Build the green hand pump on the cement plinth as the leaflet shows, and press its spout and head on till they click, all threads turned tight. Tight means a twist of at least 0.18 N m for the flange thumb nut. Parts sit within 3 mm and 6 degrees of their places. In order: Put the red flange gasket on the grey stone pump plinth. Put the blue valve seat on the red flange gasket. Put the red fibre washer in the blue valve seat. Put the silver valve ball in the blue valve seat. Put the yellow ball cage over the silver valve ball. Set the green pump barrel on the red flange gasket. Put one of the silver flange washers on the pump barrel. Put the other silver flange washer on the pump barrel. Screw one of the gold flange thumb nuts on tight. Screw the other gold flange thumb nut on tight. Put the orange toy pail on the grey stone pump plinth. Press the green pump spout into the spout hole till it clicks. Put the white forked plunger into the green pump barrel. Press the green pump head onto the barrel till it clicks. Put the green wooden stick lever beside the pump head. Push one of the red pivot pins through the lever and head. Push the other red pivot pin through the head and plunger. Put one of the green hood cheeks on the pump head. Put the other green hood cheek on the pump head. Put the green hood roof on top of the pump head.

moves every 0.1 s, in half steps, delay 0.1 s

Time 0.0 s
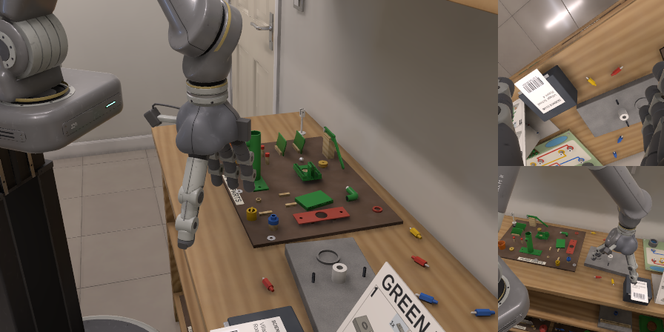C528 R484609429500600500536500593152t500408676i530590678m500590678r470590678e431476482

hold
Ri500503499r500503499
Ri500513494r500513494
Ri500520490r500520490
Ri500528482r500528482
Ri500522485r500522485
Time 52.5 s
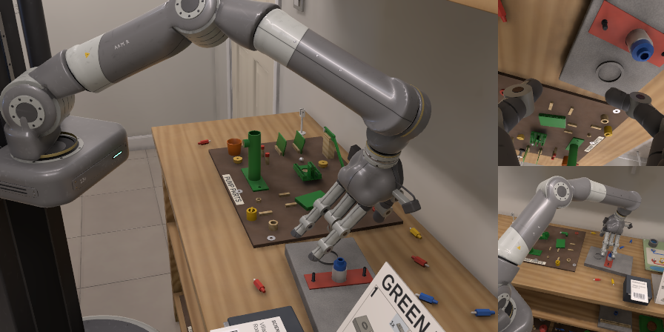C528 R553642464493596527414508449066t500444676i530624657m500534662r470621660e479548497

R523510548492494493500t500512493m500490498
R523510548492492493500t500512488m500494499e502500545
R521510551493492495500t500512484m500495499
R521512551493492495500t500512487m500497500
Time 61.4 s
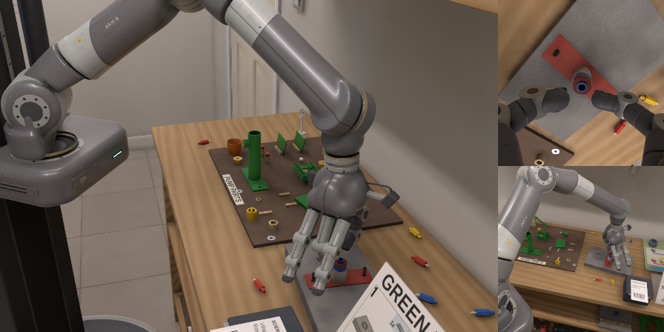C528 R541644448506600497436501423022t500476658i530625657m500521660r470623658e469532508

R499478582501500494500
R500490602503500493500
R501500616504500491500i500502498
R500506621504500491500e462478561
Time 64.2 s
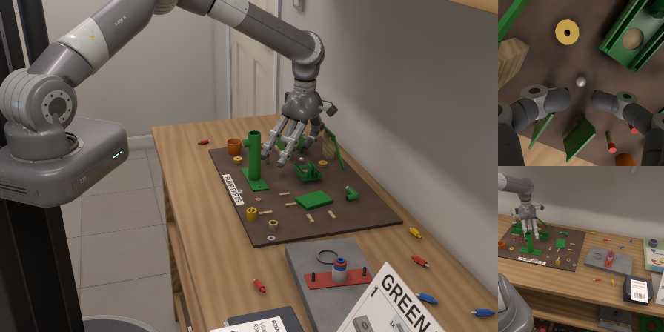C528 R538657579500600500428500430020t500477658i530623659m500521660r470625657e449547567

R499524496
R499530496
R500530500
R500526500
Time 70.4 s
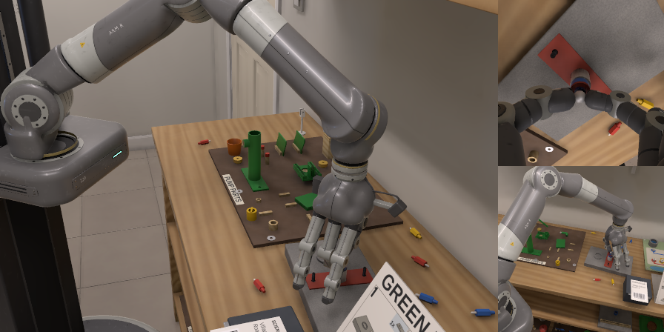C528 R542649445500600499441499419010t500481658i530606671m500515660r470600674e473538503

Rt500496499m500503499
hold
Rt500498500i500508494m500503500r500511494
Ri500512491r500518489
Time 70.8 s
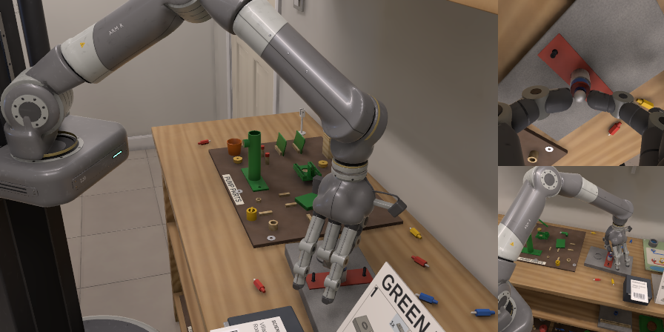C528 R542649445500600499441499419016t500478657i530607671m500517659r470601673e473538503

R500496500i500513490m500502501r500519488
R500482500i500512491r500514490
R497468503i500508493r500509493
R487468517500492500500i500505496
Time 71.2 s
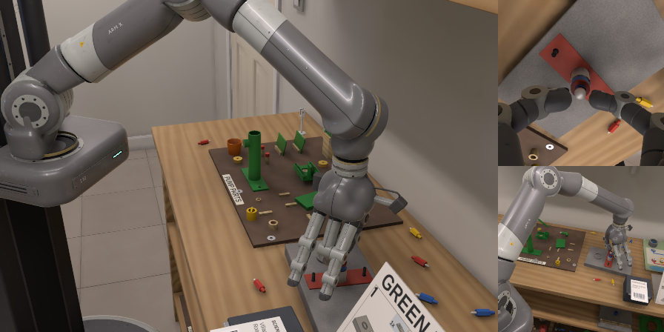C528 R542645445500600499441499419018t500478658i530622659m500519660r470621660e472537503

R477474536500484500500i500503498r500503497
R465482557502472500500
R454490569502464500500r500501499
R445498584500460500500r500504496
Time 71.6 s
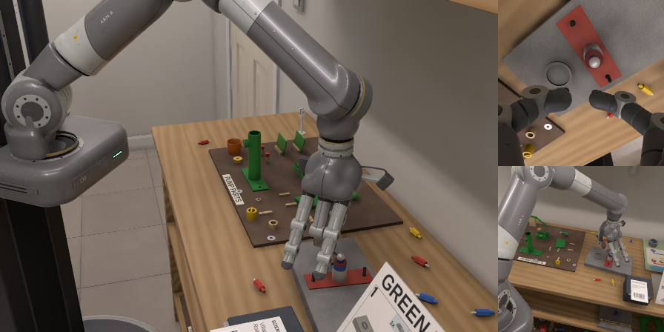C528 R534641456501600500458500409018t500478658i530624658m500519660r470621660e464526509

R441506595500458502500t500496500i500502498m500505500
R438514600500460502500t500493500i500502498m500508500r500504496
R437522598500462502500t500494500m500507500
R437524598500468502500
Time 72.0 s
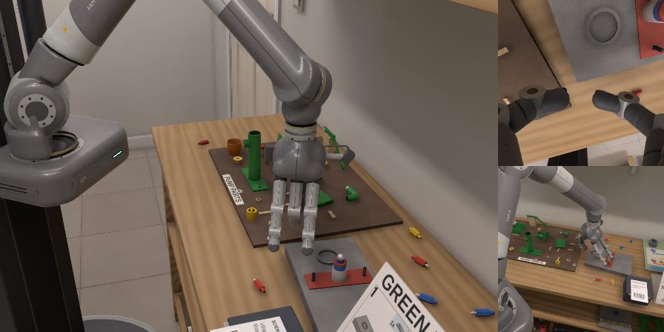C528 R520644477501600500488500401029t500473658i530623659m500525660r470622659e451516516

R439522597500476502500i500503497e454476535
R444522590500486502500e459480536
R450520580
R457520567
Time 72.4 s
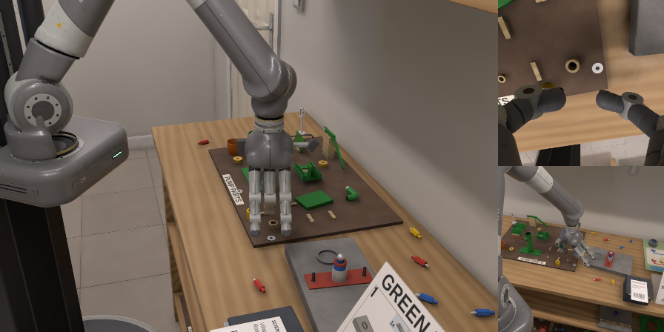C528 R508649497500600500499500400032t500471657i530623659m500527660r470622659e442511523

R465520555
R476522540
R485520526
R492512512
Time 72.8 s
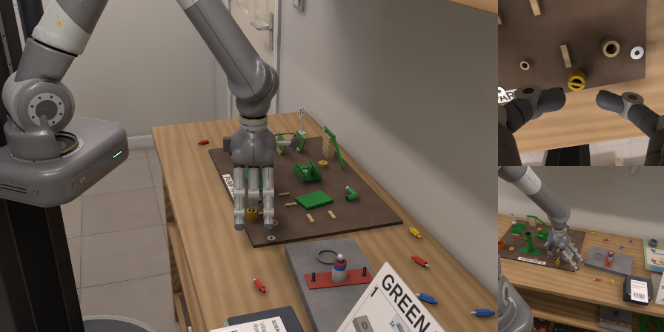C528 R502654506500600500499500400032t500471658i530623659m500527660r470622659e439511527

hold
hold
hold
R500516498
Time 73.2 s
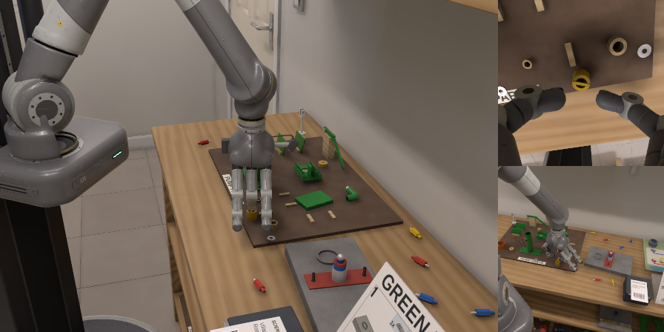C528 R501654506500600500499500400032t500471658i530623659m500527660r470622659e439511527

R500530498
R502536498502500500500
R502534498
R500528498
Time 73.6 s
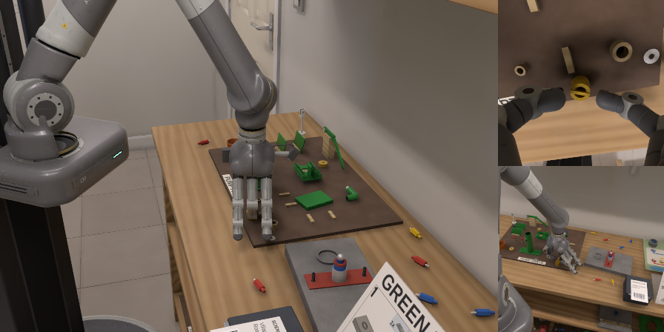C528 R502662506500600501499501400032t500471658i530623659m500527660r470622659e445514527

R500518500t500505501i500502498m500495500r500503498
R498510502t500506501
Rt500505500m500495500
Rt500504500m500495500
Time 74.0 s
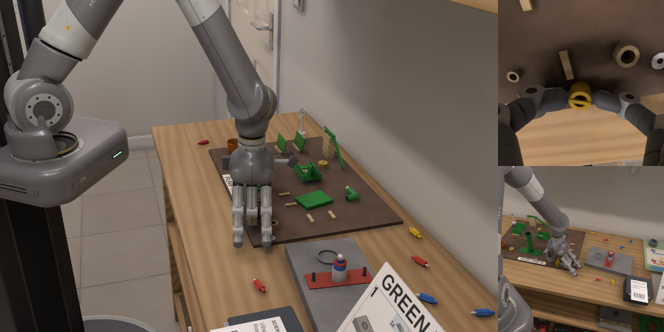C528 R501664506500600501499501400023t500476658i530622660m500522660r470624657e447516527

Rm500495500
Rt500498500m500499500
Rt500499498i500502498m500497498r500499501
Rt500502498i500499501m500495497r500494506
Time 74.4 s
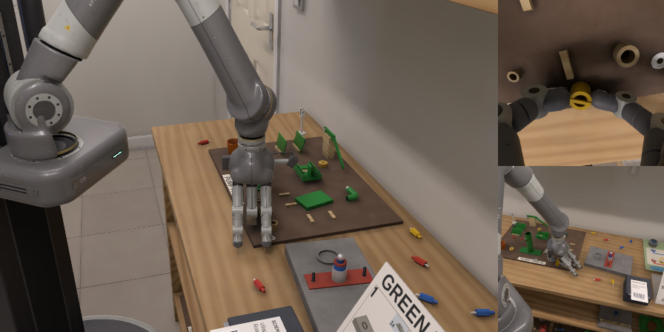C528 R501664506500600501499501400022t500475658i530621660m500520661r470624657e447515527

R500498498t500504497i500495504m500493496r500493506
R500492498i500492506r500492506
R500484500t500505498i500491507m500493497r500492506
R500480500i500492506m500494498r500492506
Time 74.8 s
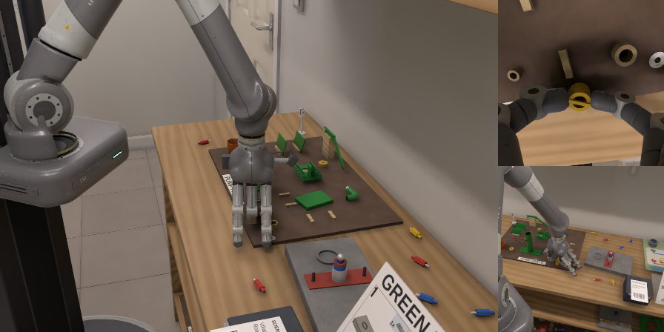C528 R502662506500600501499501400019t500477657i530614666m500518659r470616664e445515526

R500480500i500492505r500492505
R500488500i500496502m500493498r500492505
Ri500499501r500492505
Ri500495503r500492505
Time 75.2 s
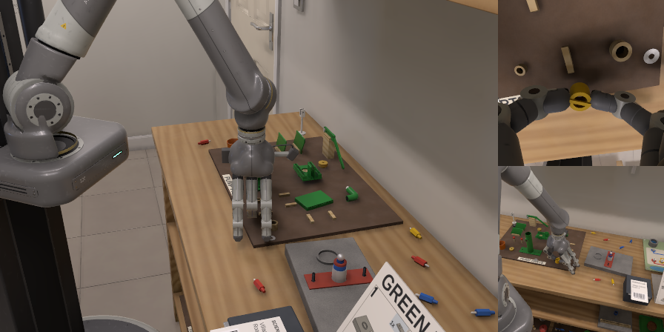C528 R501660506500600501499501400018t500477657i530607670m500518660r470606670e443513526

Rr500492505
R502496498i500497502r500494503
R508486488495498495500i500498501r500496502
R515476476490496492500
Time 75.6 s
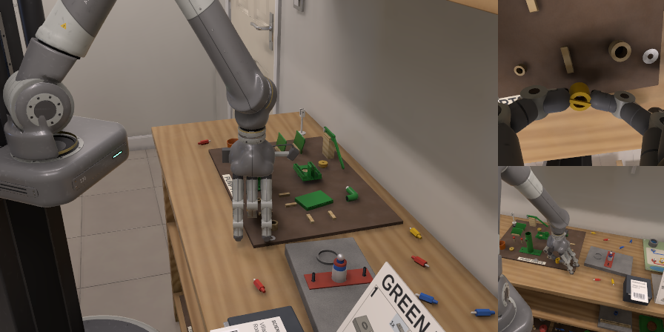C528 R502659505502600499500499400018t500477657i530604673m500518660r470598675e442513526

R524472460485492487500i500499500m500492496r500497501
R536472441479488480500i500499500
R548474422477486478500i500498501
R556474410477486480500i500497502r500499500
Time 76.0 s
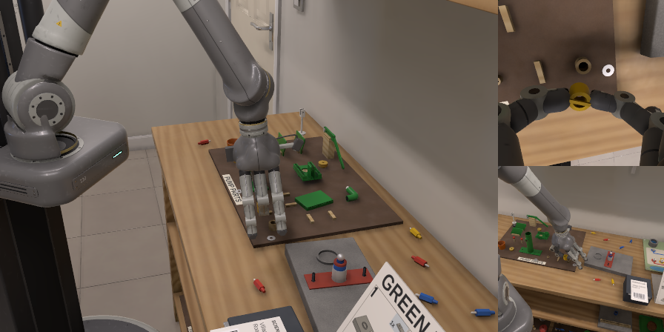C528 R510652492515598487507485401018t500477657i530601674m500518660r470595676e439511526

R563474402479486486500
R564474398484486491500
R566472398492486500500i500500499
R566472398499486506500
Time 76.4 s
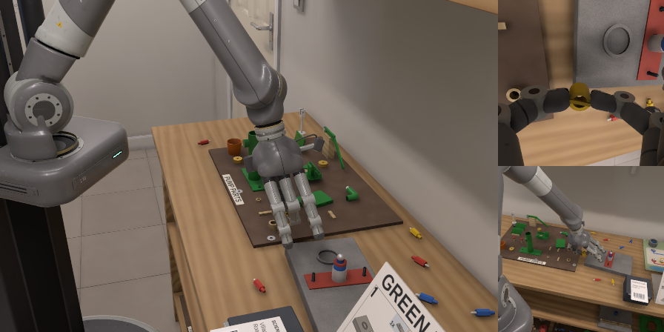C528 R525646471523595478516474405018t500477657i530599675m500518660r470595676e446513520

R563476402507486515500
R557478412512486520500t500504499i500497501
R549484424515486521500i500495502
R542490438514488519500
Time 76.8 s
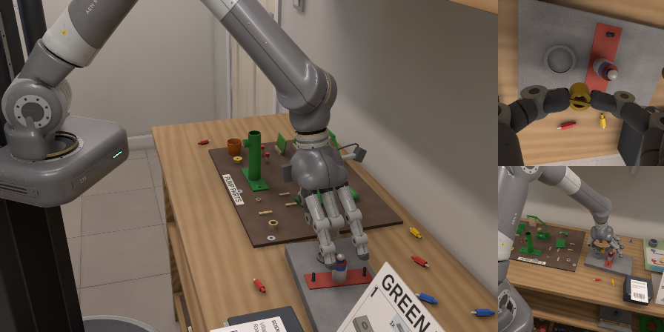C528 R537642451511599488530485406018t500477657i530597675m500518660r470595676e459521504

R529502455514492515500
R520510471508494510500
R509510486505496503500
hold
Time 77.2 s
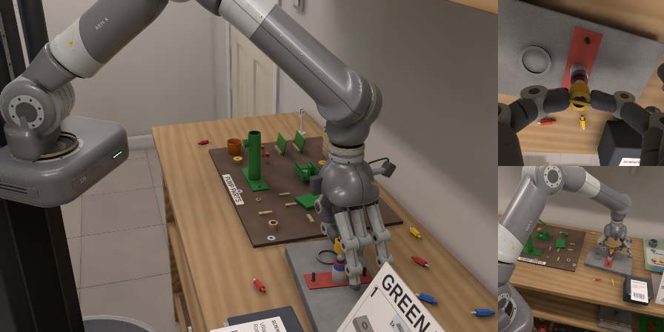C528 R542643444502600495536495407018t500477657i530595676m500518660r470595676e466529495

hold
hold
R502502500500498500500
R502506502502498502500
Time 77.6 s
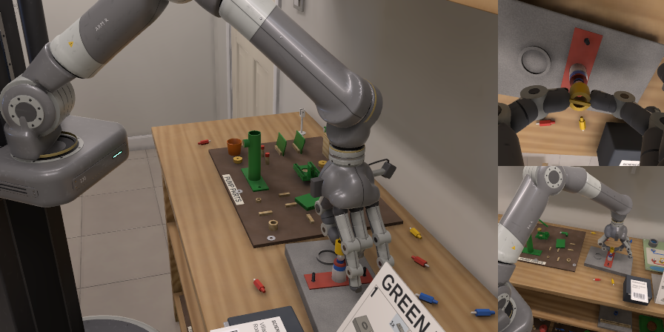C528 R542643445503600495536495407018t500477657i530595676m500518660r470595676e466529495

R500514500502498502500
R500520500
R500520500
R500516502
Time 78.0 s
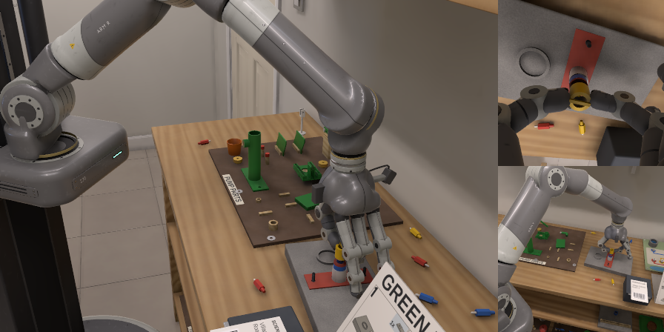C528 R542647445502600496537496407018t500477657i530595676m500518660r470595676e467531494

R500510500
hold
hold
hold
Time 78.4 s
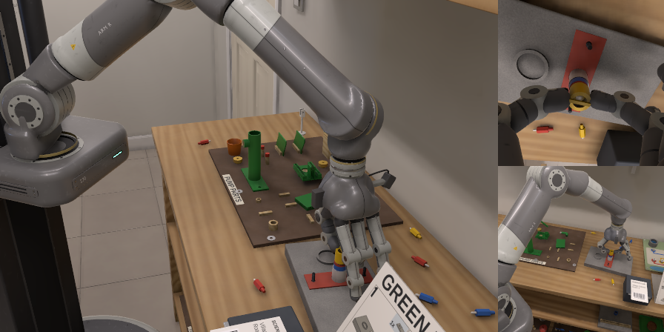C528 R542648445502600496537496407018t500477657i530595676m500518660r470595676e468532494

Rt500502499m500496498
Rt500499500m500499500
Rt500498500m500501500
Rt500497500m500503500
Rt500496500m500504500
Rm500504500
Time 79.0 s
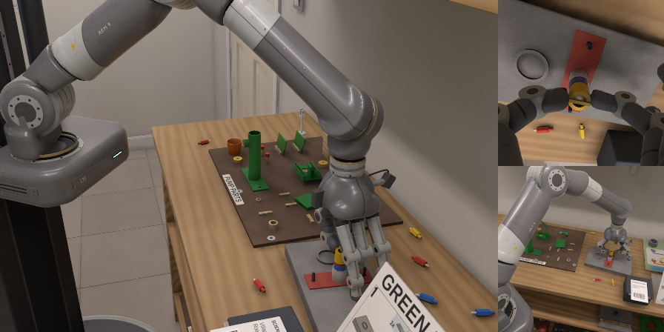C528 R542648445502600496537496407023t500475657i530595676m500520660r470595676e468532494

Rt500498500i500510495m500504500r500510495
Ri500517491r500517491
Ri500517491r500517491
Rt500500501i500516490r500516489
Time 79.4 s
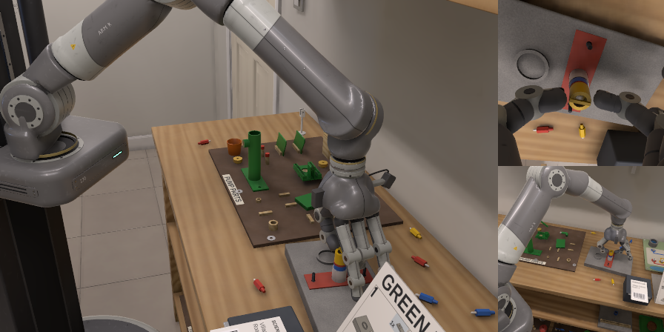C528 R542648445502600496537496407029t500472657i530606671m500525660r470606671e468532494

R498488500i500514489r500514489
R498466502i500511491r500511491
R496448509i500508494
R492438520502498498500r500504497
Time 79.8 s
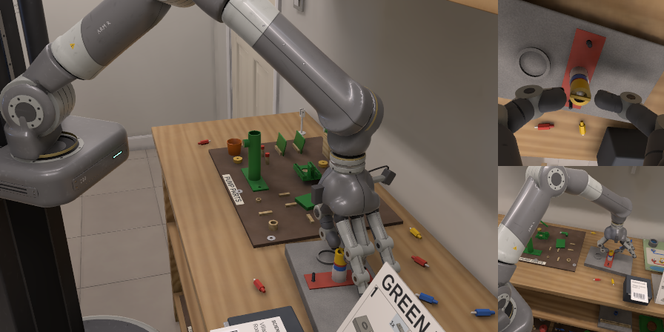C528 R542643445502600496537496407029t500472658i530622659m500525660r470622659e465528495

R485442542
R474448567503498497500e456452540
R467458591503496497500e445450547
R461468605503496497500e438450544
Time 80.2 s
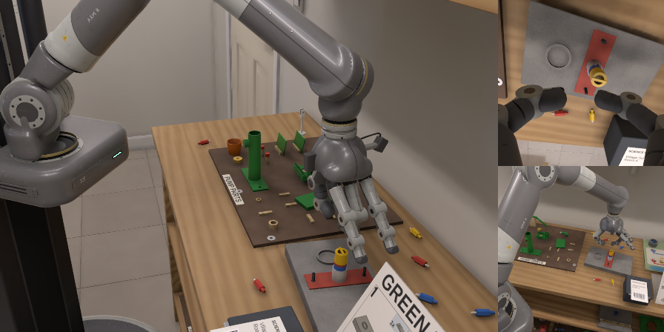C528 R538631457505600498539496408029t500472658i530624657m500525660r470625657e455518503

R458478609503496497500
R459486611505496497500
R459488613505496497500
R459488613503496497500
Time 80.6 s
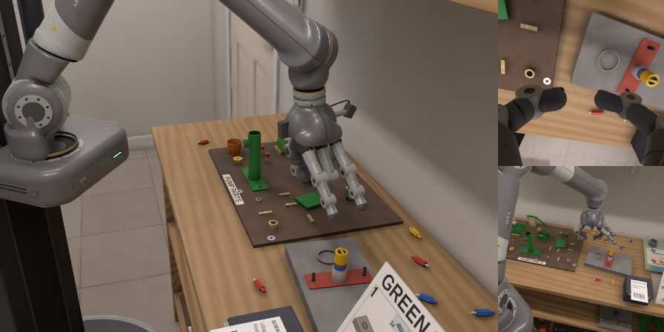C528 R528627481508600501541497409029t500472658i530624657m500525660r470624657e440508510

R457490614503496497500
R457490614503496497500
R459490613505496497500t500494500m500507500
R459490613505496495500
